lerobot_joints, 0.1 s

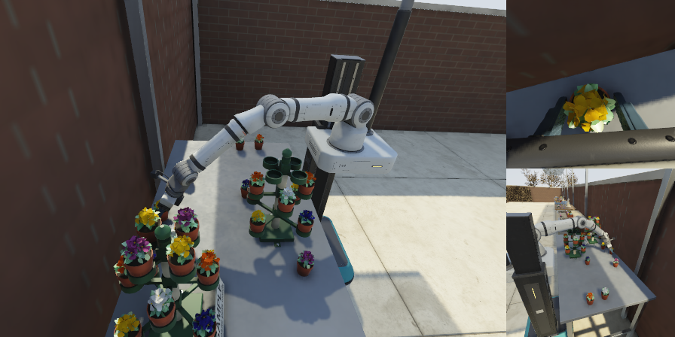R joints 70 79 48 -30 30 54, 292 -782 781, -9 -49 -87, -99 17 0, 63. Torso joints 561. Base. Camera 1070 -534 1506, -83 10 -55, 8 99 7
{"j1.pos": 69.5, "j2.pos": 79.5, "j3.pos": 47.5, "j4.pos": -30.1, "j5.pos": 30.2, "j6.pos": 53.5, "grip.pos": 57, "t1.pos": 561.5, "forward.pos": 0.0, "left.pos": 0.0, "turn_left.pos": 0.0}

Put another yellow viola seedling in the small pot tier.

{"j1.pos": 69.5, "j2.pos": 79.6, "j3.pos": 47.4, "j4.pos": -30.1, "j5.pos": 30.2, "j6.pos": 53.5, "grip.pos": 46, "t1.pos": 561.5, "forward.pos": -0.2, "left.pos": 0.0, "turn_left.pos": 0.0}
